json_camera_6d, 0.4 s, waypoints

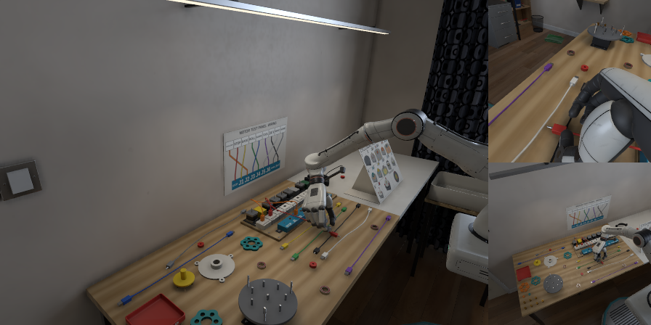R 362 276 1231, 38 92 8, -54 29 -79, 13, tips 24 42 155, 25 91 157, 9 62 105, -14 57 94, -31 56 84. Base. Camera 717, 1 -94 -35
{"arm": {"position": [0.362, 0.276, 1.231], "rotation": [0.749, -0.257, -0.610, -0.543, 0.289, -0.788], "gripper": 0.013, "thumb": [0.024, 0.042, 0.155], "index": [0.025, 0.091, 0.157], "middle": [0.009, 0.062, 0.105], "ring": [-0.014, 0.057, 0.094], "little": [-0.031, 0.056, 0.084]}, "base": [0.000, 0.000, 0.000]}

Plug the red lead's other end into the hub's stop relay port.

{"arm": {"position": [0.372, 0.297, 1.234], "rotation": [0.770, -0.196, -0.607, -0.545, 0.292, -0.786], "gripper": 0.013, "thumb": [0.024, 0.042, 0.155], "index": [0.024, 0.091, 0.156], "middle": [0.009, 0.062, 0.105], "ring": [-0.014, 0.058, 0.093], "little": [-0.030, 0.055, 0.084]}, "base": [0.000, 0.000, 0.000]}
